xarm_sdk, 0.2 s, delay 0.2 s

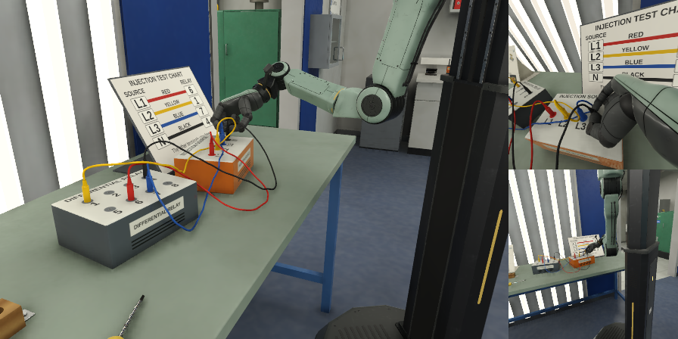R 529 -197 116, 25 69 -68, 92 -38 -5, 0, tips 21 46 127, 24 69 131, 8 54 76, -14 52 67. Base. Camera 584 905 400, -11 -93 -34, -99 12 0
arm.set_servo_cartesian([529.3, -196.6, 115.9, -175.7, -47.1, 64.4])
arm.set_gripper_position(0)
arm.move_thumb(21.2, 45.6, 127.0)
arm.move_index(24.2, 69.4, 131.3)
arm.move_middle(7.8, 53.7, 76.0)
arm.move_ring(-14.2, 52.1, 67.3)
base.move(0.0, 0.0, 0.0)

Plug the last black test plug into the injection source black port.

arm.set_servo_cartesian([528.5, -205.0, 110.1, -175.6, -47.0, 64.3])
arm.move_thumb(26.9, 66.1, 116.4)
arm.move_index(29.4, 47.5, 117.1)
arm.move_middle(7.8, 53.4, 76.3)
arm.move_ring(-13.8, 51.4, 67.4)
